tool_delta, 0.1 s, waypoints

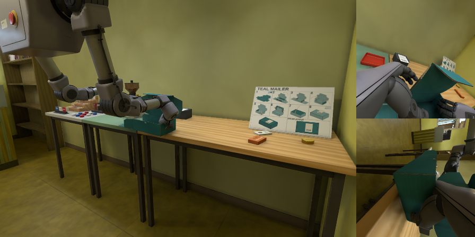R -52 298 1117, 43 63 65, -83 -1 56, 5, tips 13 38 123, 21 58 125, 5 58 125, -12 58 122, -30 58 109. L -257 170 1255, 71 41 -57, -62 0 -78, 71, tips 15 -4 124, 24 -90 125, 5 -89 125, -15 -90 122, -37 -89 109. Base. Camera 1110, 0 21 98, 100 2 0

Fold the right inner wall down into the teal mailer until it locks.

R518497507500498499495t503509497i500496499m500498499r500500500l500500500 L500502500499500500499t501500500i500500500m500500500r500500500l500500500 B500500500
